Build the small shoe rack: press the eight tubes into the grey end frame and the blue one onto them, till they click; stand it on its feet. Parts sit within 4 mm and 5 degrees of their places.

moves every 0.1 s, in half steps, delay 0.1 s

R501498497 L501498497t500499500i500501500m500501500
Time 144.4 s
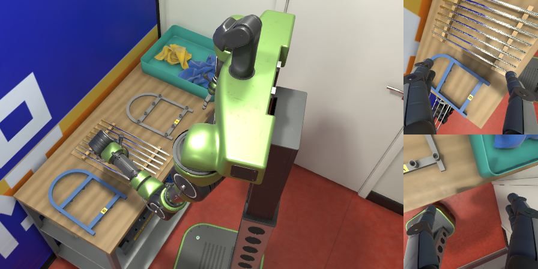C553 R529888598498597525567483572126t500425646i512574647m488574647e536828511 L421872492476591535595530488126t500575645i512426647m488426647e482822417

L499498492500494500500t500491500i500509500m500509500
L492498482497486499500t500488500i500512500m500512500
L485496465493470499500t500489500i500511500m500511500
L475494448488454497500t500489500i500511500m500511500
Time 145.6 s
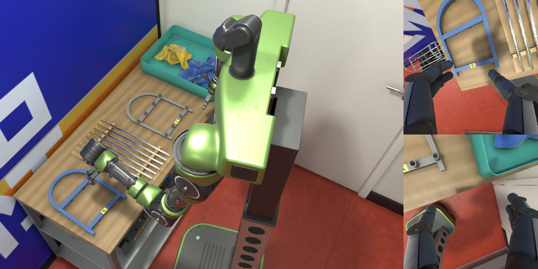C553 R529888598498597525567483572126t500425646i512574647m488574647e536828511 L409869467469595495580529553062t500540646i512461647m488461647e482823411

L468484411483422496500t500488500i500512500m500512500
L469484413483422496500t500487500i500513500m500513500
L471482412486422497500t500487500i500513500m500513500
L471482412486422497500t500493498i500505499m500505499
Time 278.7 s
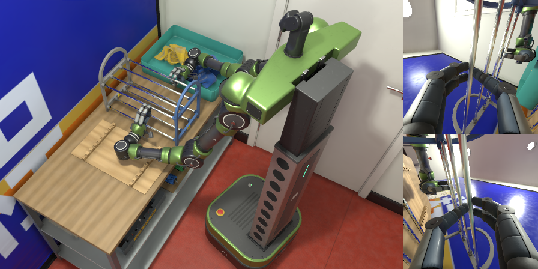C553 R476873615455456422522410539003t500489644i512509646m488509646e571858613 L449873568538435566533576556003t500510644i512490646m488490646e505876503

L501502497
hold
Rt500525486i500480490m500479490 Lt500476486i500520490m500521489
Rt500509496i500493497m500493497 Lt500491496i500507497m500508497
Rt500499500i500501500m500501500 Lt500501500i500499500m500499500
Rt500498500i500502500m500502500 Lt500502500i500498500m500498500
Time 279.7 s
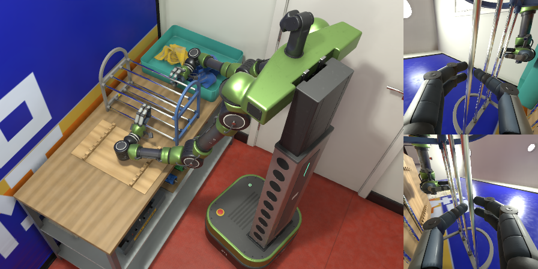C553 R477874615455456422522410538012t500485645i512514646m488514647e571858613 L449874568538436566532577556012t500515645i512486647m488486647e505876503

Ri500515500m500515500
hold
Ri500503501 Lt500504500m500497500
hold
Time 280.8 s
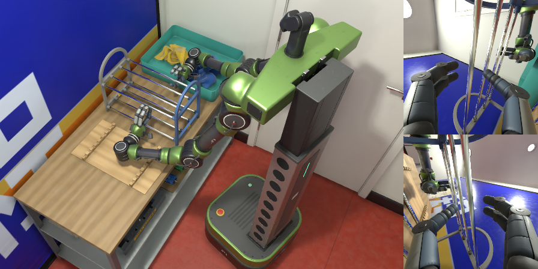C553 R477874616455456422522410538045t500468646i512531647m488530646e571857614 L448874566538436567532577556045t500532645i512470647m488470647e504875503

R549488557512514493500 L479490431501474502500
R563466556515518489500 L488468420501466502500
R576442546515520489500 L502444414501460502500
R585424535515520489500 L515424413500460500500
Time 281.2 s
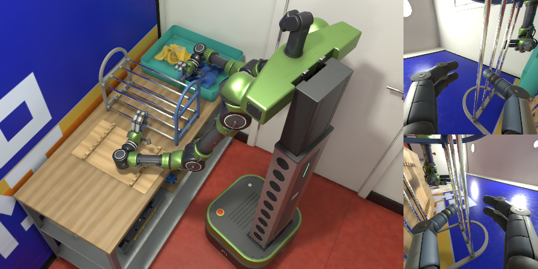C553 R483874625449462423521408532045t500468646i512531647m488530646e577861615 L444874557530436571525577559045t500532645i512470647m488470647e507877499

R585414525513518490500 L524414418502462499500
R581414517513516490500 L526414424502466499500
R566426513510512493500 L523428438502474499500
R550444509507510495500 L519444453502480499500
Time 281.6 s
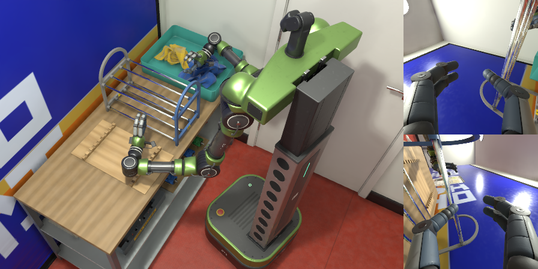C553 R496862630439472426518404522045t500468646i512531647m488530646e589870610 L446862544515436576512577563045t500532645i512470647m488470647e522882494

R530466504 L512466473
R516482502502502499500 L507482486
hold
hold
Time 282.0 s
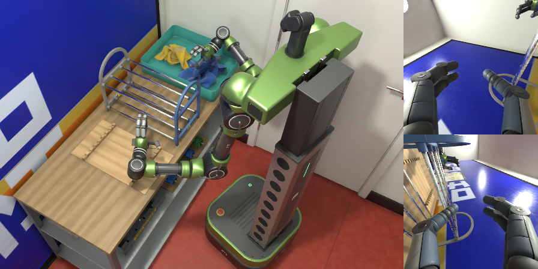C553 R502855631435476428516403518045t500468646i512531647m488530646e593872609 L448855538508436576507577564045t500532645i512470647m488470647e528883494

hold
hold
hold
hold
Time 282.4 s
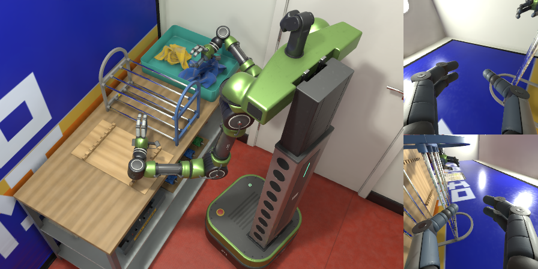C553 R502855631435476428516403518045t500468646i512531647m488530646e593872609 L448855538508436576507577564045t500532645i512470647m488470647e529883494

hold
hold
hold
hold
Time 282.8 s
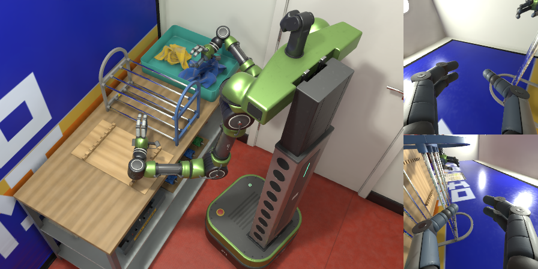C553 R502855631435476428516403518045t500468646i512531647m488530646e593872609 L448855538508436576507577564045t500532645i512470647m488470647e529883494

L502498499
done
